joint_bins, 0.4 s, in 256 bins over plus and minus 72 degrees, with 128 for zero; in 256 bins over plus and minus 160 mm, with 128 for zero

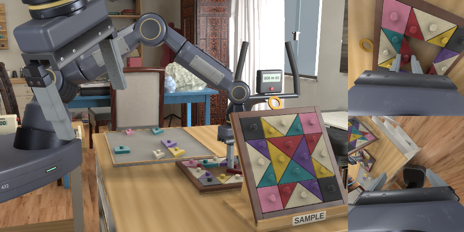R joints 6 43 9 42 -3 95 -3, 603 -236 1125, 0 39 -92, 4 -92 -39, 110. L joints 17 54 -19 63 -3 55 -59, 556 449 836, 0 0 -100, -56 -83 0, 28. Torso joints 531. Base. Camera 919 -591 1197, -48 86 -19, 87 49 -1

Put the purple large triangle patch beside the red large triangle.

128 128 128 128 128 128 128 255 127 117 127 134 127 132 129 65 128 128 128 128
